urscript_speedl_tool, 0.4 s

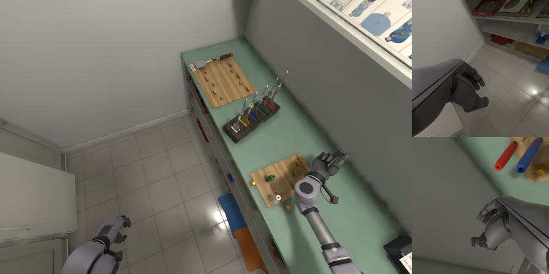R 548 597 210, 59 -61 53, 46 79 40, 40, tips 15 19 125, 23 74 125, 5 75 125, -11 40 67, -27 38 60. L -339 778 -64, 3 98 -21, 7 -21 -98, 26, tips 15 -26 124, 22 -68 126, 5 -68 126, -11 -40 66, -27 -38 59. Base. Camera 851, 0 90 44, 100 0 0

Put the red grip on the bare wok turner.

speedl(in_tool([0.067, 0.058, -0.061, 0.17, -0.97, -0.64]), a=5) # right
rq_move(149) # right
set_thumb([0.000, 0.000, 0.000]) # right
set_index([0.000, 0.000, 0.000]) # right
set_middle([0.000, 0.000, 0.000]) # right
set_ring([0.000, 0.000, 0.000]) # right
set_little([0.000, 0.000, 0.000]) # right
speedl(in_tool([0.000, 0.000, 0.000, 0.00, 0.00, 0.00]), a=5) # left
rq_move(184) # left
set_thumb([0.000, 0.000, 0.000]) # left
set_index([0.000, 0.000, 0.000]) # left
set_middle([0.000, 0.000, 0.000]) # left
set_ring([0.000, 0.000, 0.000]) # left
set_little([0.000, 0.000, 0.000]) # left
set_base([0.000, 0.000, 0.000])
